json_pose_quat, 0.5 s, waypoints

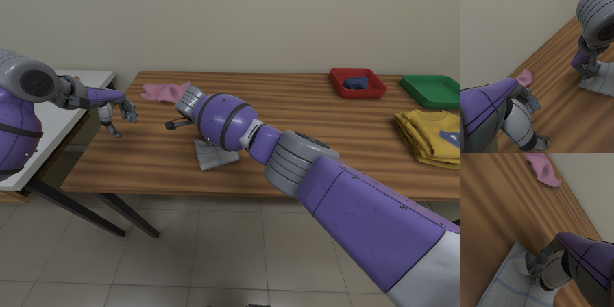R 607 67 22, -17 -27 -95, 97 12 -20, 1, tips 14 40 124, 21 56 126, 4 55 125, -12 53 121. L 539 293 164, 0 0 -100, -97 26 0, 50, tips 15 -15 124, 21 -79 125, 4 -79 126, -13 -79 122. Base. Head 0 52. Camera 168 0 507, 62 0 -78, 0 -100 0
{"right": {"position": [0.607, 0.067, 0.022], "rotation": [0.026, 0.642, 0.750, -0.159], "gripper": 0.001, "thumb": [0.014, 0.040, 0.124], "index": [0.021, 0.056, 0.126], "middle": [0.004, 0.055, 0.125], "ring": [-0.012, 0.053, 0.121]}, "left": {"position": [0.539, 0.293, 0.164], "rotation": [0.000, -0.610, 0.792, 0.003], "gripper": 0.050, "thumb": [0.015, -0.015, 0.124], "index": [0.021, -0.079, 0.125], "middle": [0.004, -0.079, 0.126], "ring": [-0.013, -0.079, 0.122]}, "base": [0.000, 0.000, 0.000], "head": [-0.001, 0.902]}

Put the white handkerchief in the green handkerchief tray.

{"right": {"position": [0.617, 0.069, 0.027], "rotation": [-0.001, 0.652, 0.755, -0.075], "gripper": 0.017, "thumb": [0.015, 0.029, 0.124], "index": [0.021, 0.065, 0.125], "middle": [0.004, 0.064, 0.125], "ring": [-0.012, 0.065, 0.122]}, "left": {"thumb": [0.015, -0.014, 0.124], "index": [0.021, -0.080, 0.125], "middle": [0.004, -0.080, 0.125], "ring": [-0.013, -0.080, 0.122]}, "head": [-0.002, 0.902]}
